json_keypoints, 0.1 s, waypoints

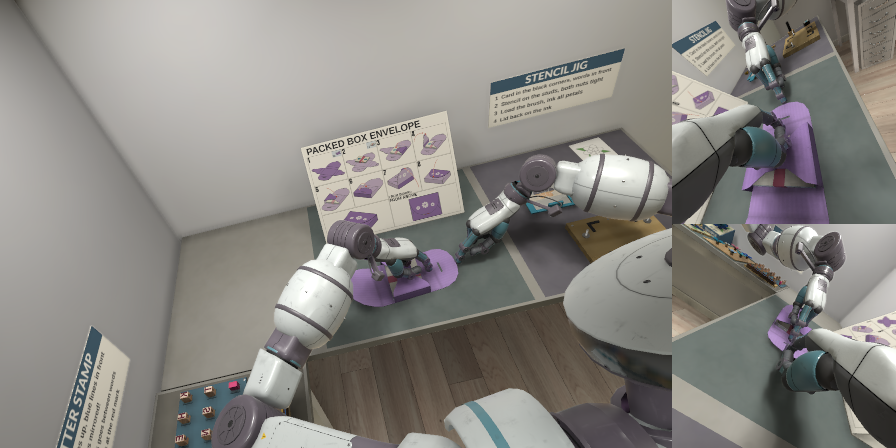R 693 -92 10, 0 13 -99, 8 99 13, 0, tips 45 96 117, 40 131 151, 7 50 80. L 686 143 17, 1 5 -100, -30 95 5, 0, tips 44 -96 117, 40 -136 150, 8 -50 81. Base. Camera -7 311 991, 70 -4 -71, -26 -95 -20
{"right": {"points": [693.1, -108.3, 128.7, 692.5, -102.3, 8.5, 694.0, -82.5, 11.1], "thumb": [44.6, 96.1, 116.9], "index": [39.9, 131.0, 151.3], "middle": [7.3, 50.4, 79.7]}, "left": {"points": [685.3, 136.6, 137.1, 683.0, 152.1, 17.7, 689.0, 133.0, 16.8], "thumb": [44.1, -95.8, 117.3], "index": [40.1, -135.9, 149.5], "middle": [7.9, -50.4, 80.6]}, "base": [0.0, 0.0, 0.000]}

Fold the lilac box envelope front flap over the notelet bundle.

{"right": {"points": [692.8, -116.0, 126.9, 693.2, -94.2, 8.5, 694.9, -74.9, 13.8], "thumb": [44.6, 96.0, 116.8], "index": [40.0, 136.8, 149.7], "middle": [7.3, 49.8, 79.9]}, "left": {"points": [685.4, 134.5, 132.9, 682.6, 152.7, 13.9, 688.6, 133.7, 12.5], "thumb": [44.2, -95.9, 117.1], "index": [39.9, -135.0, 150.5], "middle": [7.9, -50.4, 80.5]}, "base": [0.3, 0.5, 0.000]}
